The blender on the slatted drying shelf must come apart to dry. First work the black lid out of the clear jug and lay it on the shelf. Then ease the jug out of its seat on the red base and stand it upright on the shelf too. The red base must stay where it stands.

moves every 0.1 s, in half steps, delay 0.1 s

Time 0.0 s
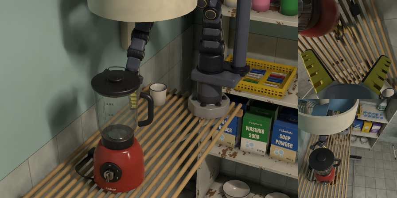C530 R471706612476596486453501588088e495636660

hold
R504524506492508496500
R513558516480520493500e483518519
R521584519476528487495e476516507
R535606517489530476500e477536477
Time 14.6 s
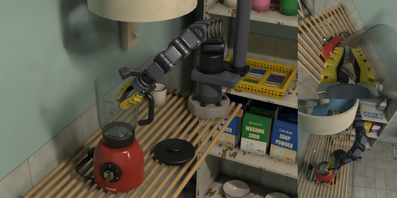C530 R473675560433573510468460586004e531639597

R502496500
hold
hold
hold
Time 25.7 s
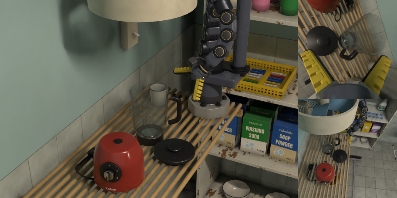C530 R522697618432573498455461580088e546618640

done
